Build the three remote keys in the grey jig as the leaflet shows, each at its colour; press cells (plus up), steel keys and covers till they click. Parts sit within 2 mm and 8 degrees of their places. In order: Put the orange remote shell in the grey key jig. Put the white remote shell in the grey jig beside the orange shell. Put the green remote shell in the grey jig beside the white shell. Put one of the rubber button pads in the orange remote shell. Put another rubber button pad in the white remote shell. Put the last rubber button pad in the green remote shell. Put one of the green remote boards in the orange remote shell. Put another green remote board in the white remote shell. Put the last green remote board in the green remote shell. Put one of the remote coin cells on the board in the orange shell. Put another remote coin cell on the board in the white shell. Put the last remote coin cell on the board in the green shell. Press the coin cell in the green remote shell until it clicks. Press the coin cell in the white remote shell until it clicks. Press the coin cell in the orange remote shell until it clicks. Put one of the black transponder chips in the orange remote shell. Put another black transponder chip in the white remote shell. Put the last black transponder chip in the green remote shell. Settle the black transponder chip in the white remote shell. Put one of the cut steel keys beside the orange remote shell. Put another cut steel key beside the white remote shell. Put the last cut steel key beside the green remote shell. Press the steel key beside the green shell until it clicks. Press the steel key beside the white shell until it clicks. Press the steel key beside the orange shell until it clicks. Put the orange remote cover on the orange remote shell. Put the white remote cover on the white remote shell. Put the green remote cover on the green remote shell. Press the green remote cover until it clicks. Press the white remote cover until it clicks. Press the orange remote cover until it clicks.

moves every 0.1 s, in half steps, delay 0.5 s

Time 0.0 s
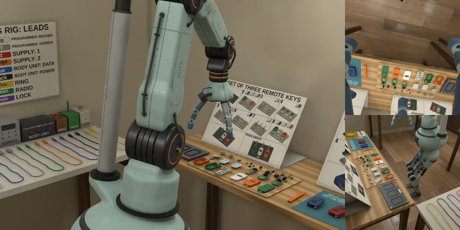C517 R536625618500600500458500591142t500418647i571541647m429541647e505518551

hold
B500501500
B501505500
B501510500
B502515500
B502519500
B503524500
B504527500
B504530500
B504533500
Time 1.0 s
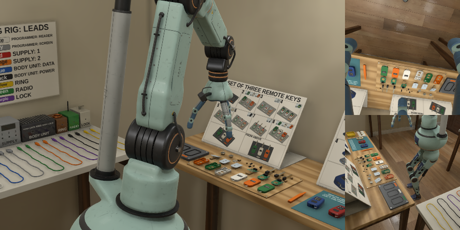C517 R535625619500600500458500591142t500418647i571541647m429541647e504518553

B504535500
B505536500
B505537500
B505537500
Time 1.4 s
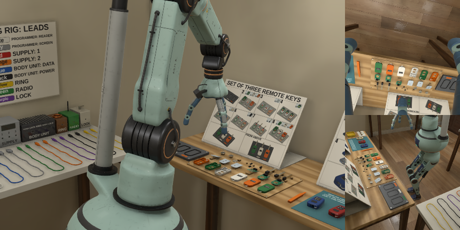C517 R532625629500600500458500591142t500418647i571541647m429541647e501518562

B504537500
B504535500
B504533500
B504531500
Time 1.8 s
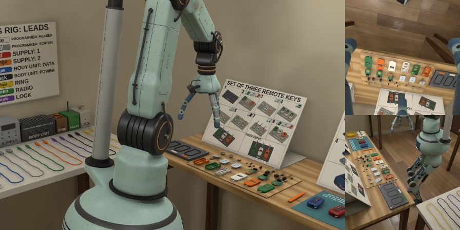C517 R528625642500600500458500591142t500418647i571541647m429541647e496518576

B504528500
B503524500
B503520500
B502515500
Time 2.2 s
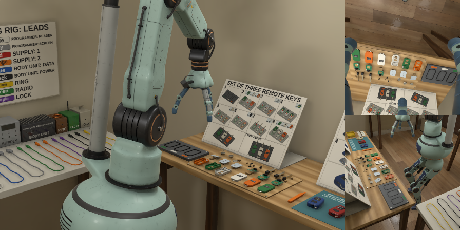C517 R523625658500600500458500591142t500418647i571541647m429541647e491518592

B501510500
B501506500
hold
hold
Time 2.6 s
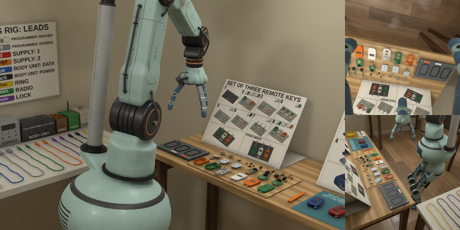C517 R519626672500600499458500591142t500418647i571541647m429541647e488518604

hold
hold
hold
hold
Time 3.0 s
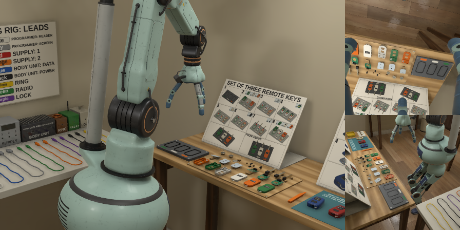C517 R517625676500600499458500591142t500418647i571541647m429541647e486518609

hold
hold
hold
hold
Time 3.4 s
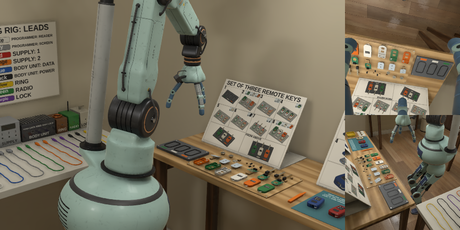C517 R517625676500600500458500591142t500418647i571541647m429541647e486518609

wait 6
R506502513t500504500i496498500m504498500
R515506527500502500500t500512500i490494500m510494500
R517512533i490494500m510494500
R516516531500502500500t500510499i491495499m509495499
R513520528t500507500i491495500m509495500
R513522525502504499500t500505500i490495500m510495500
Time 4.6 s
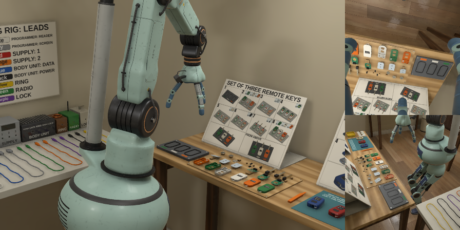C517 R518625676500600500458500591142t500418647i571541647m429541647e486518609

R513524525t500505500i490494500m510494500
R512526524500504500500t500506500i490494500m510494500
R511528522t500507500i490494500m510494500
R511528519500502500500t500508500i490494500m510494500
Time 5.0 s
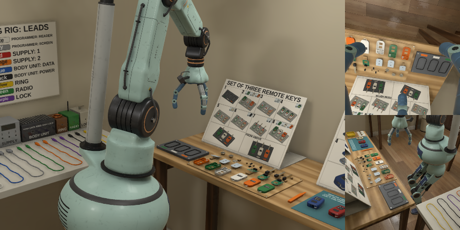C517 R521628682500600499459501591122t500431647i560534647m440534647e490519615

R510530518502504499500t500509500i490494496m510494496
R508530519502504499500t500509500i490494492m510494492
R508530519500504500500t500509500i489494488m511494488
R508530516500504500500t500510498i495497494m505497494
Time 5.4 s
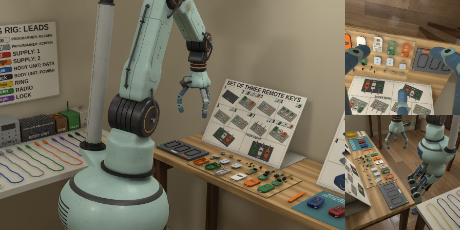C517 R524634688500600499462501592097t500439647i547527647m453527647e493522622

R509532514502504499500t500512492i496498494m504498494
R509532514502504499500t500512489i498499496m502499496
R507532515t500511489i499500499m501500499
R507534515500504500500t500510497i493496496m507496496
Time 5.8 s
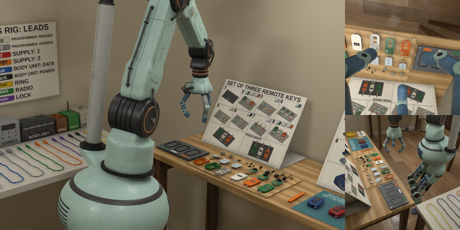C517 R526640693500600499464501593070t500449647i534519641m466519641e496525629

R506534513t500498502i499500499m501500499
R506534511500504500500t500499500i500500499m500500499
R506534511500504500500t500502497i497498498m503498498
R506534511503504500500t500502495i502501500m498501500
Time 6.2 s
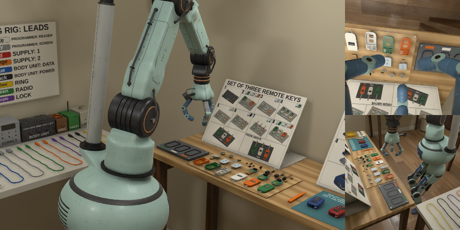C517 R528647696500600500467500594051t500464638i528516634m472516634e499528635

R505536512503504500500
R505536509500504500500
R505534509500504500500t500499500
R504536507500504500500
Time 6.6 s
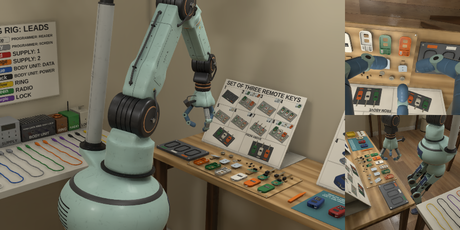C517 R529655699500600499470501595046t500467636i526515632m474515632e502532641

R504536507502504499500
R504536507502504499500
R502536506
R503536503500502500500
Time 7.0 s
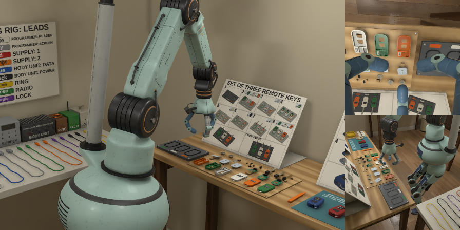C517 R530661701500600500472500596046t500469632i527516632m473516632e505536646

R503536503500504500500
R501536504
R500538503500502500500
R501536502
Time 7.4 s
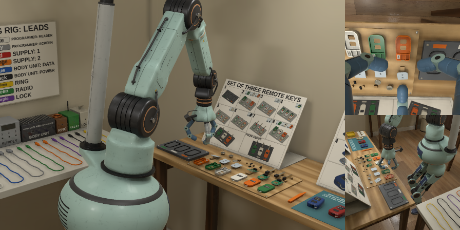C517 R531670702500600500475500597047t500468633i527516632m473516632e508541650

R500530500
R500522500
R500510500502502499500
hold
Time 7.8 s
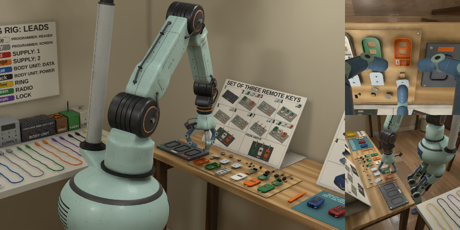C517 R531677703500600500477500597047t500468633i527516632m473516632e510546655

R500500500500500500500
hold
hold
R501516502
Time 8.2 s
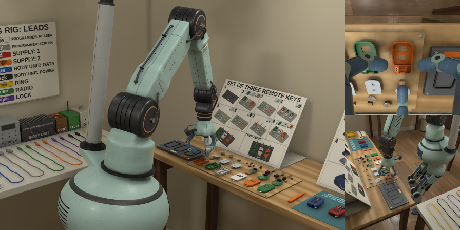C517 R531684703500600500478500597047t500468633i527516632m473516632e512550658

R501532502
R501530502
R501518502
R500510500
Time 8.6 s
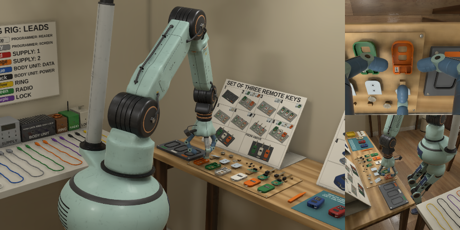C517 R532684703500600500478500598047t500468633i527516632m473516632e512550658

R500506500
hold
R500502500
hold
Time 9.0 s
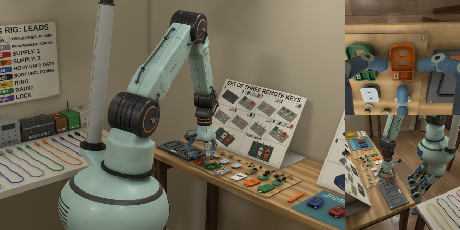C517 R532690704500600500478500598047t500468633i527516632m473516632e513553660

hold
Rt500502500i498499501m502499501
Rt500504500i496497501m504497501
Rt500504500
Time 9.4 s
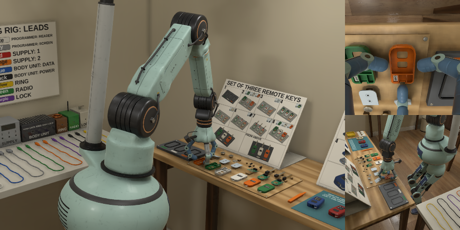C517 R532691704500600500478500598047t500468633i527516632m473516632e513554661

Ri495497500m505497500
Rt500502499i499499499m501499499
Rt500504498i496498497m503498497
R500500500m503499498
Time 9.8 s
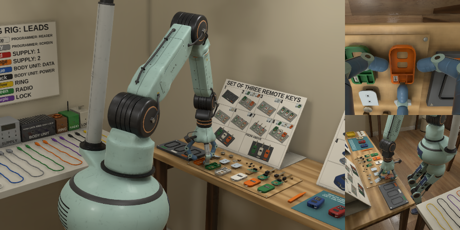C517 R532691704500600500478500598046t500469633i527516633m473516633e514554661

R500494500t500503499i497498498m502499499
R500486500i498497499
R494472515m501499500
R487458537
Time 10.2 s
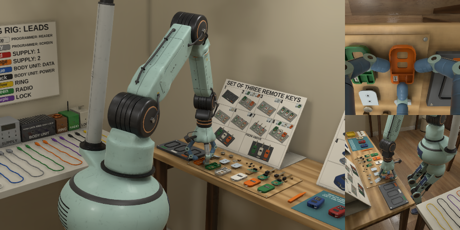C517 R532691704500600500478500598039t500471633i524514633m477513633e514554661

R478464558
R473480574
R473500580
R473516574
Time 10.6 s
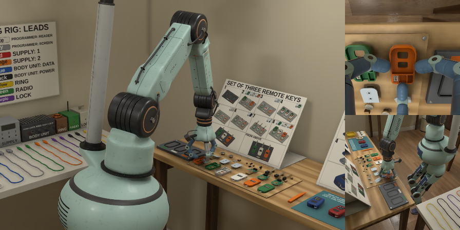C517 R532689704500600500478500598039t500472633i524515632m477513632e513553661

R481522549
R492520522
R499514506
hold
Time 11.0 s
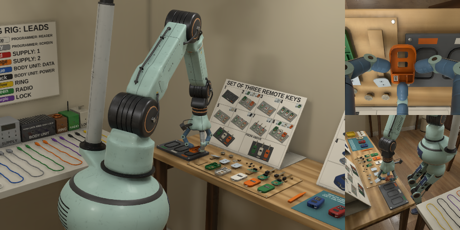C517 R527683718500600500478500598039t500472633i524515633m477513632e509553663

hold
hold
R500506500
R500514500
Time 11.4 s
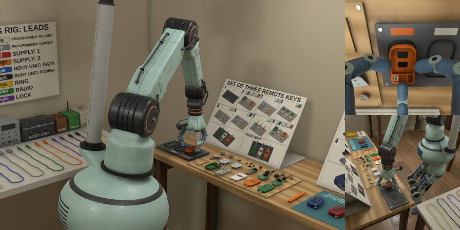C517 R524687726500600500478500598039t500472633i524515633m477513632e506560670

R502514499
R502510499
R500506500
hold
hold
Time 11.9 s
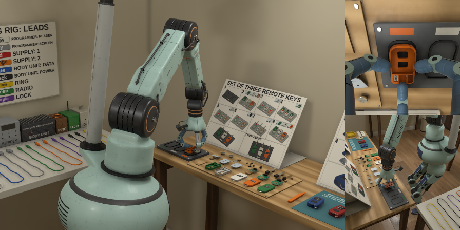C517 R524688726500600500478500598039t500472633i524515633m477513632e507561670

Rt500504498i499496499m500501500
Rt500503499i499497499m499500500
Rt500501500i499499500m500499500
Rt500499500i501501500m499500500
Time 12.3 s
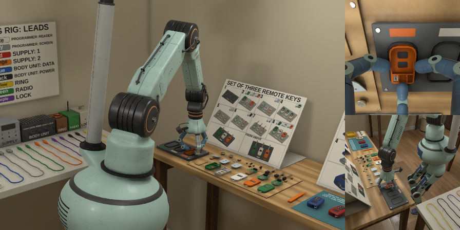C517 R524690726500600500478500598039t500472633i524515633m477513632e507562671

Rt500496500i503502500m497502500
hold
Rm497502500
Ri501500500m498501500
R500492500
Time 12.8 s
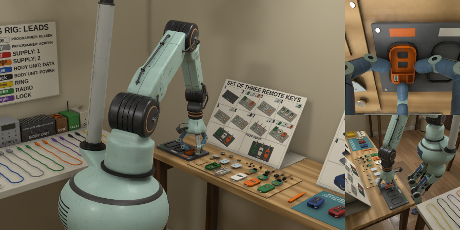C517 R524690726500600500478500598039t500472633i524515633m477513632e507562671

R502484496
R512472477
R527466454
R544470427
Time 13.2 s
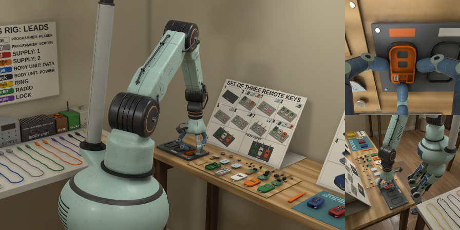C517 R524690727500600500478500598045t500469633i526516633m475515632e507562671

R555478410
R560488403
R559494402
R558502400497502500500
